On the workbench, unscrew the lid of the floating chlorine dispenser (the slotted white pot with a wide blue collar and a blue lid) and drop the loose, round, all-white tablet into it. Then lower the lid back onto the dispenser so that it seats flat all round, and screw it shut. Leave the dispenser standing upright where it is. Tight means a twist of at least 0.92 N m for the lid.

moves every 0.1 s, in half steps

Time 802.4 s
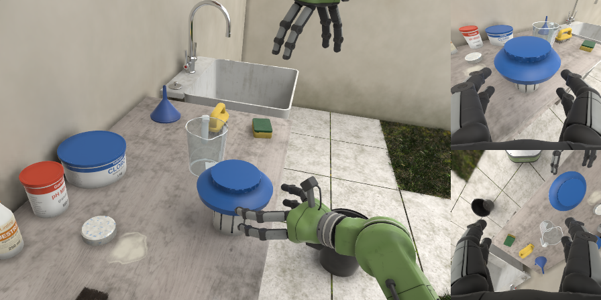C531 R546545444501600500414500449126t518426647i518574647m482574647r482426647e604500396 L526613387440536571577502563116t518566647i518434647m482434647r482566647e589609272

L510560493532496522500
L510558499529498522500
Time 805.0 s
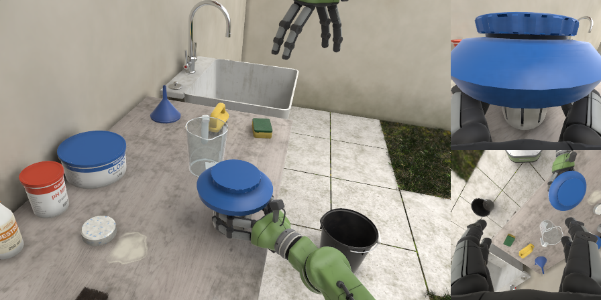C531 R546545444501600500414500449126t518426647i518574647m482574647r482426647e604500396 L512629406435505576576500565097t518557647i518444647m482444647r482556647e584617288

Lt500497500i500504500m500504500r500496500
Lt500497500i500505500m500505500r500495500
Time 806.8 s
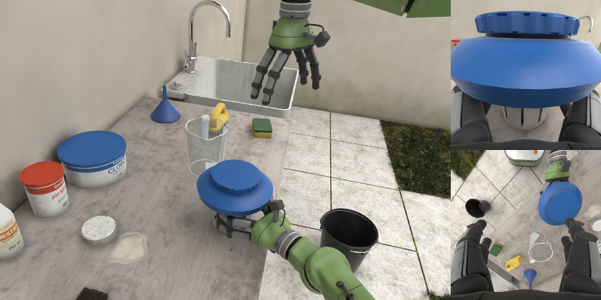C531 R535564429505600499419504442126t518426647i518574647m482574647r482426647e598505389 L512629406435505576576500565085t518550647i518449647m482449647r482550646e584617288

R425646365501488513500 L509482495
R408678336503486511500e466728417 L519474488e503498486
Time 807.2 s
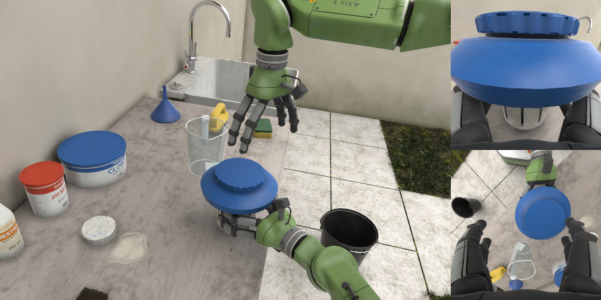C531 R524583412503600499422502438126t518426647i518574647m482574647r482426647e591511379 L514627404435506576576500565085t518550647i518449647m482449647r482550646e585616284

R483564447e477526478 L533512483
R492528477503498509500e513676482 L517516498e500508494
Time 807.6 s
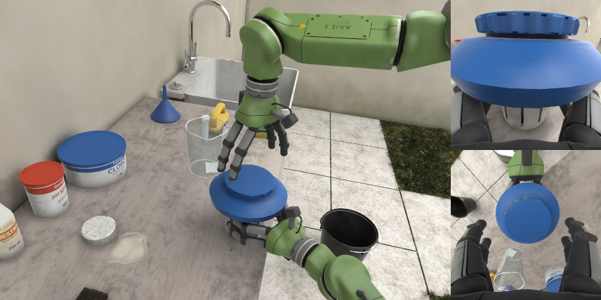C531 R518594403502600500424501435126t518426647i518574647m482574647r482426647e588514376 L519629401435505576576500565085t518550647i518449647m482449647r482550646e585616281

R503504492501498504500e520668489
Re523664492 L502498496
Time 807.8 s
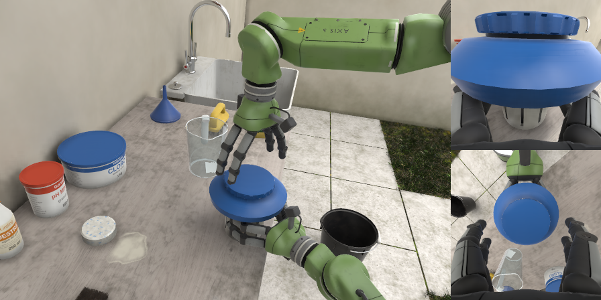C531 R518595402501600500424501435126t518426647i518574647m482574647r482426647e588515376 L519629401435505576576500565085t518550646i518449647m482449647r482550646e585616281

Re523666492
R509498497e521666494
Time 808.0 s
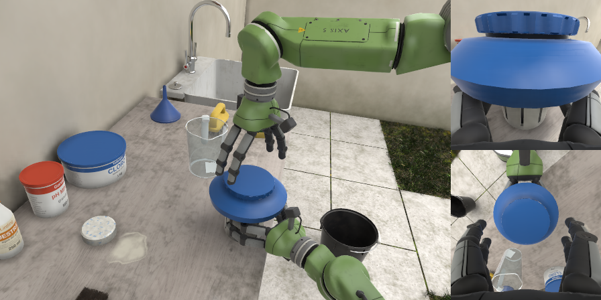C531 R518595402501600500424501435126t518426647i518574647m482574647r482426647e588515375 L519629401435505576576500565085t518550647i518449647m482449647r482550646e585616281

Re521668494
Re521668494
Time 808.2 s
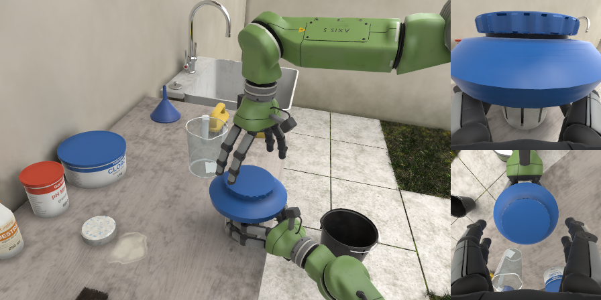C531 R518595402501600500424501435126t518426647i518574647m482574647r482426647e588515376 L519629401435505576576500565085t518550647i518449647m482449647r482550646e585616281

hold
hold
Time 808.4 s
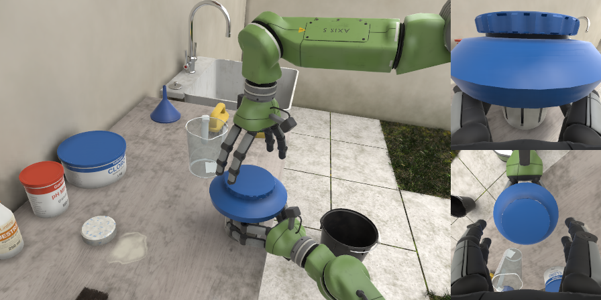C531 R518595402501600500424501435126t518426647i518574647m482574647r482426647e588515376 L519629401435505576576500565085t518550647i518449647m482449647r482550646e585616281

R509524497t500501500i500499500m500499500r500501500e496518504
R507548499t500505500i500495500m500495500r500505500e496530504
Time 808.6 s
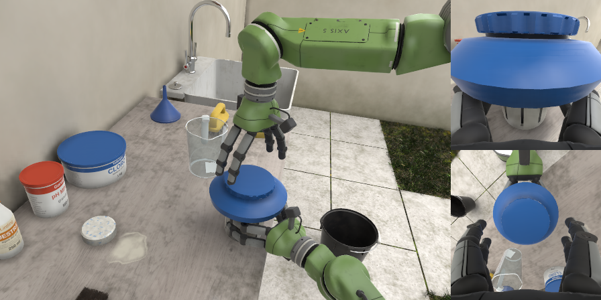C531 R518596402501600500424501435126t518426647i518574647m482574647r482426647e588516376 L519629401435505576576500565085t518550647i518449647m482449647r482550646e585616281

R508554500e524688494
R506540500t500504500i500496500m500496500r500504500e498526504
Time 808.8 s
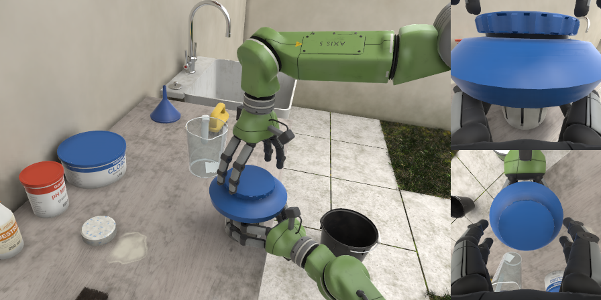C531 R518601402502600500424501435125t518429647i518570647m482570647r482430647e587518376 L519629401435505576576500565085t518550647i518449647m482449647r482550646e585616281

R507540499t500503500i500496500m500496500r500504500e486582508
R509532497t500503500i500496500m500496500r500504500e500522503
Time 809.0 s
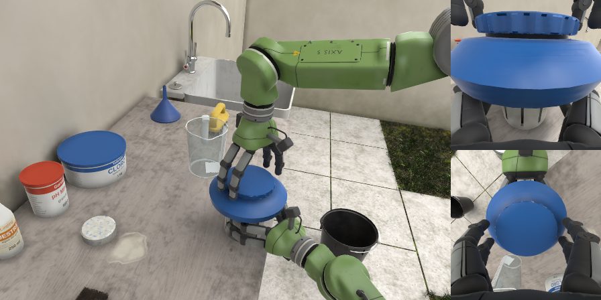C531 R518606402502600499424501435119t518432647i518567647m482567647r482433647e587522376 L519629401435505576576500565085t518550646i518449647m482449647r482550646e585615281

R504510499t500503500i500496500m500496500r500504500e493526504
Rt500503500i500496500m500496500r500504500e494520503
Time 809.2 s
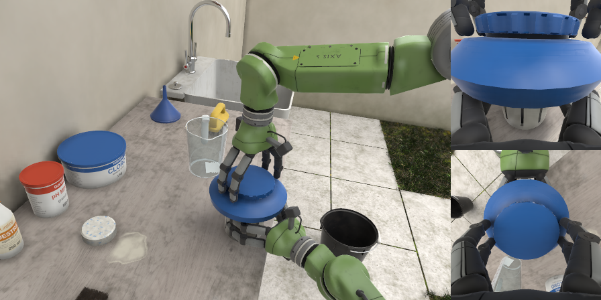C531 R518608402501600500424501435114t518434647i518564647m482564647r482436647e587521376 L519629401435505576576500565085t518550646i518449647m482449647r482550646e585616281

Rt500503500i500496500m500496500r500504500e493524504
Rt500503500i500496500m500496500r500504500e493524504
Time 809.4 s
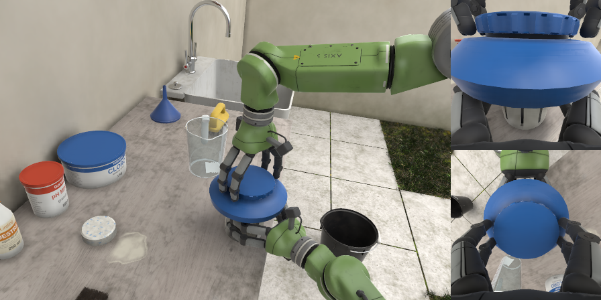C531 R518607402501600500424501435109t518436647i518562647m482562647r482438647e587521376 L519629401435505576576500565085t518550646i518449647m482449647r482550646e585616281

Rt500503500i500496500m500501500r500504500e493524504
Rt500503500i500501500r500499500e493524504
Rt500503500e493524504
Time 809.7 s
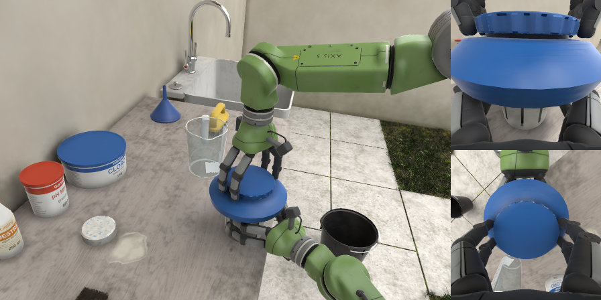C531 R518608402501600500424500435105t518441647i518562647m482563647r482437647e587521376 L519629401435505576576500565085t518550646i518449647m482449647r482550646e585616281

Rt500503500e493524504
Rt500503500m500501500e493524504
Rt500499500i500499500m500499500r500501500e489546505
R504500499500490503500t500516501i500473502m500473502r500527502e501506501
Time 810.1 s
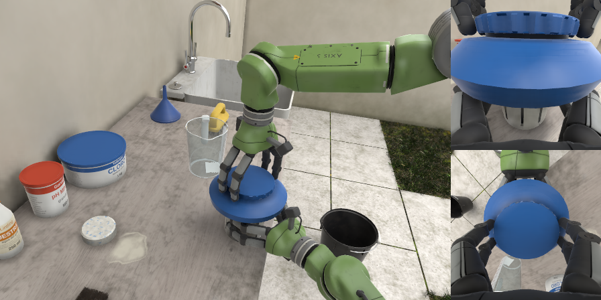C531 R518607402501600500424500435105t518441647i518562647m482564647r482437647e587521376 L519629401435505576576500565085t518550646i518449647m482449647r482550646e585616281

R504500499500478503500t500534498i500448495m500447496r500553495e501506501
R507498499501462501500t500547492i500433484m500432485r500569484e501506501
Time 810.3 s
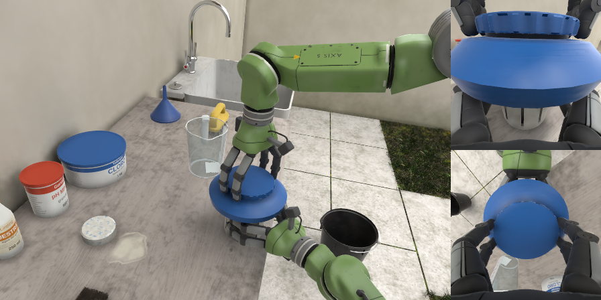C531 R518608402500600499429500430098t519444647i518558648m482560647r482440647e587521376 L519629401434505575575500566085t518550647i518449647m482449647r482550646e585615282

R507498499501442501500e501508501
R507498499500418503500t499544493i500434484m500432485e501506501
